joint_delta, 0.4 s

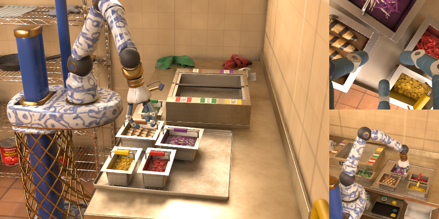R joints 23 26 -32 104 29 50 22, 411 -329 150, 20 0 -98, -2 -100 0, 50, tips 0 -33 146, 28 17 146, -28 16 147. Torso joints 583. Base. Camera 677 -1725 814, -13 91 -40, 99 14 -1

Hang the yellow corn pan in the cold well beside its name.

R644570513394548556380501t500500500i500501500m499500500 B500500500
